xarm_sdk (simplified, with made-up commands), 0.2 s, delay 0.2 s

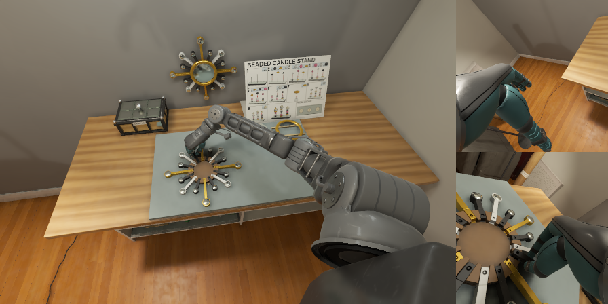R 519 -489 44, 17 4 -98, 61 78 14, 0, tips 15 35 124, 16 56 126, 7 44 64, -11 42 57. L 548 119 392, 0 0 -100, -100 0 0, 96, tips 15 12 123, 21 -106 124, 4 -106 125, -13 -107 122. Base. Head -68 54. Camera 188 -68 765, 22 -55 -81, -93 -38 0
right.set_servo_cartesian([518.6, -488.5, 43.9, 172.0, 6.3, 140.8])
right.set_gripper_position(0)
right.move_thumb(14.8, 35.4, 124.1)
right.move_index(16.1, 56.1, 125.6)
right.move_middle(6.7, 44.3, 64.3)
right.move_ring(-10.6, 42.1, 56.9)
left.set_servo_cartesian([547.8, 119.4, 392.1, 180.0, 0.0, -90.0])
left.set_gripper_position(850)
left.move_thumb(15.0, 12.0, 123.1)
left.move_index(21.1, -105.6, 124.2)
left.move_middle(4.0, -106.2, 125.3)
left.move_ring(-12.6, -106.9, 121.5)
base.move(0.0, 0.0, 0.0)
head.move(-67.9, 53.8)

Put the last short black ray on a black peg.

right.set_servo_cartesian([518.8, -490.1, 38.5, 175.8, 5.4, 140.7])
right.move_thumb(15.7, 42.8, 122.0)
right.move_index(17.3, 48.3, 123.0)
right.move_middle(6.6, 44.2, 64.1)
left.set_servo_cartesian([547.8, 119.2, 392.2, 180.0, 0.0, -90.0])
